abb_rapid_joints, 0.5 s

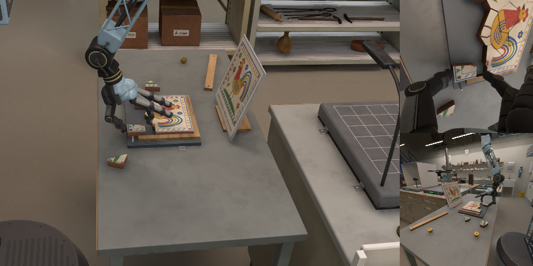R joints 0 81 15 126 22 -50 -11, 487 101 57, 35 -4 -94, 93 -12 35, 67, tips 0 -41 175, 30 126 155, 0 49 178, -30 127 155. Torso joints 854. Base. Camera 350 -1277 1013, 21 79 -58, 98 -21 7
MoveAbsJ [0.0,80.5,14.7,126.0,22.1,-49.7,-10.9], vmax, fine, tool0;
g_MoveTo 66.8;
Set_thumb [0.0,-41.2,175.4];
Set_index [30.3,126.1,155.5];
Set_middle [0.0,49.0,178.1];
Set_ring [-30.3,126.5,155.1];
Set_torso [854.0];
Set_base [0.0,0.0,0.0];

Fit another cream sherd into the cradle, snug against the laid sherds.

MoveAbsJ [0.5,79.2,13.8,123.4,22.2,-45.8,-12.0], vmax, fine, tool0;
g_MoveTo 64.9;
Set_thumb [0.0,-39.2,176.6];
Set_index [30.3,126.7,154.9];
Set_middle [0.0,49.2,178.1];
